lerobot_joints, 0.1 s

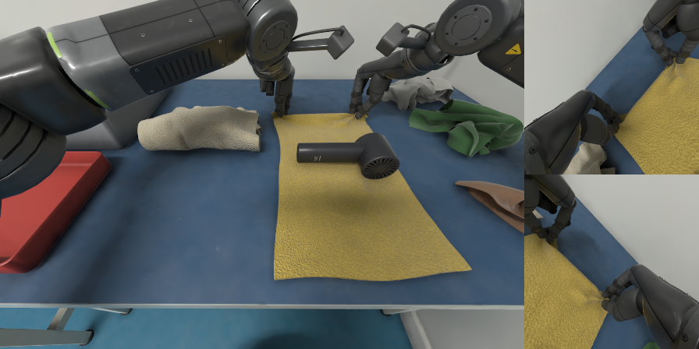R joints 132 44 -85 81 -99 69 -155, 737 -228 804, 6 1 -100, 97 25 6, 0, tips 19 35 124, 25 51 126, 6 48 124, -10 43 56, -22 42 51. L joints 136 8 -90 67 75 -70 48, 735 -43 804, 7 -1 -100, -96 27 -7, 0, tips 17 -42 122, 26 -51 126, 8 -51 123, -10 -43 56, -22 -42 51. Torso joints 20. Base. Head 0 20. Camera 333 -1 1033, 66 0 -75, 0 -100 0
{"right_j1.pos": 132.3, "right_j2.pos": 43.8, "right_j3.pos": -84.6, "right_j4.pos": 80.9, "right_j5.pos": -98.9, "right_j6.pos": 69.1, "right_j7.pos": -155.3, "right_grip.pos": 0, "right_thumb_x.pos": 18.8, "right_thumb_y.pos": 34.7, "right_thumb_z.pos": 124.3, "right_index_x.pos": 25.1, "right_index_y.pos": 50.9, "right_index_z.pos": 125.9, "right_middle_x.pos": 6.3, "right_middle_y.pos": 48.1, "right_middle_z.pos": 124.1, "right_ring_x.pos": -9.7, "right_ring_y.pos": 42.9, "right_ring_z.pos": 55.8, "right_little_x.pos": -21.9, "right_little_y.pos": 42.0, "right_little_z.pos": 50.8, "left_j1.pos": 135.6, "left_j2.pos": 8.4, "left_j3.pos": -90.1, "left_j4.pos": 67.4, "left_j5.pos": 75.2, "left_j6.pos": -69.8, "left_j7.pos": 47.5, "left_grip.pos": 0, "left_thumb_x.pos": 17.1, "left_thumb_y.pos": -41.7, "left_thumb_z.pos": 122.5, "left_index_x.pos": 25.8, "left_index_y.pos": -50.9, "left_index_z.pos": 125.9, "left_middle_x.pos": 8.2, "left_middle_y.pos": -51.1, "left_middle_z.pos": 122.7, "left_ring_x.pos": -10.5, "left_ring_y.pos": -43.4, "left_ring_z.pos": 55.7, "left_little_x.pos": -21.9, "left_little_y.pos": -41.7, "left_little_z.pos": 51.1, "t1.pos": 20.0, "forward.pos": 0.0, "left.pos": 0.0, "turn_left.pos": 0.0, "pan.pos": 0.1, "tilt.pos": 19.9}

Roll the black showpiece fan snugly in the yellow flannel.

{"right_j1.pos": 132.0, "right_j2.pos": 43.6, "right_j3.pos": -84.7, "right_j4.pos": 80.5, "right_j5.pos": -98.9, "right_j6.pos": 68.9, "right_j7.pos": -155.4, "right_grip.pos": 0, "right_thumb_x.pos": 19.7, "right_thumb_y.pos": 69.9, "right_thumb_z.pos": 107.5, "right_index_x.pos": 17.6, "right_index_y.pos": 30.9, "right_index_z.pos": 116.4, "right_middle_x.pos": 4.4, "right_middle_y.pos": 34.7, "right_middle_z.pos": 115.4, "right_ring_x.pos": -10.2, "right_ring_y.pos": 42.4, "right_ring_z.pos": 56.0, "right_little_x.pos": -21.6, "right_little_y.pos": 41.9, "right_little_z.pos": 51.0, "left_j1.pos": 135.4, "left_j2.pos": 8.3, "left_j3.pos": -90.2, "left_j4.pos": 67.0, "left_j5.pos": 75.3, "left_j6.pos": -69.6, "left_j7.pos": 47.3, "left_grip.pos": 0, "left_thumb_x.pos": 19.6, "left_thumb_y.pos": -69.5, "left_thumb_z.pos": 108.1, "left_index_x.pos": 17.4, "left_index_y.pos": -31.2, "left_index_z.pos": 115.9, "left_middle_x.pos": 5.2, "left_middle_y.pos": -40.3, "left_middle_z.pos": 116.6, "left_ring_x.pos": -10.7, "left_ring_y.pos": -43.1, "left_ring_z.pos": 55.7, "left_little_x.pos": -21.2, "left_little_y.pos": -40.8, "left_little_z.pos": 51.8, "t1.pos": 19.9, "forward.pos": 0.0, "left.pos": 0.0, "turn_left.pos": 0.0, "pan.pos": 0.0, "tilt.pos": 19.9}
